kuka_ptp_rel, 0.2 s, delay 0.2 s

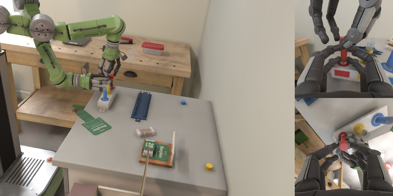R joints -25 22 47 32 137 131 -86, 550 39 114, -9 4 -100, -43 -90 0, 31, tips 18 -24 146, 18 24 147, -18 23 146, -18 -23 146. L joints -42 -21 57 23 48 68 20, 560 31 68, 99 16 0, 16 -99 0, 12, tips 18 14 146, 18 -13 146, -18 -14 146, -18 14 146. Torso joints 844. Base. Camera 831 -1124 679, -5 87 -50, 99 13 11

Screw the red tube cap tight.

R: PTP_REL {A1 0.00, A2 0.05, A3 -0.06, A4 -0.02, A5 0.02, A6 -0.03, A7 0.01}
R: GRIP(19.9)
R: SET_thumb({thumb_x 0.0, thumb_y 4.1, thumb_z 0.0})
R: SET_index({index_x 0.0, index_y -3.3, index_z 0.0})
R: SET_middle({middle_x 0.0, middle_y -2.2, middle_z 0.0})
R: SET_ring({ring_x 0.0, ring_y 2.2, ring_z 0.0})
L: GRIP(0.0)
